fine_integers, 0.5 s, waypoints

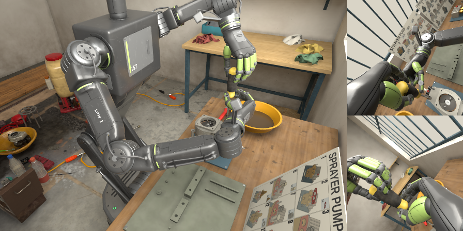R 461 8 1085, -69 73 0, 73 69 -1, 19, tips 15 30 125, 23 64 125, 5 64 125, -10 43 56, -22 42 51. L 452 12 1150, 0 -1 -100, -82 57 0, 26, tips 15 -26 125, 21 -68 126, 4 -67 126, -13 -64 122, -28 -71 110. Base. Camera 604 -639 1476, -40 70 -60, 87 48 -2
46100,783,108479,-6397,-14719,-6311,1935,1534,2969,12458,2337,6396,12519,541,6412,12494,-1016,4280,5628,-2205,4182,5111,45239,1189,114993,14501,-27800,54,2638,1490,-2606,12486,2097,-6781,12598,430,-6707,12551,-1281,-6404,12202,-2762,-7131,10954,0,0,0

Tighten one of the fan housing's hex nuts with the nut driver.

46126,724,108511,-6390,-14718,-6321,459,2045,7080,10439,2056,4293,11710,508,4410,11522,-1027,4305,5621,-2169,4187,5111,45262,1180,114967,14502,-27798,40,761,1798,-5737,11302,2014,-4821,11995,403,-5851,12207,-1281,-6104,12202,-2762,-6231,10954,8,-2,-3
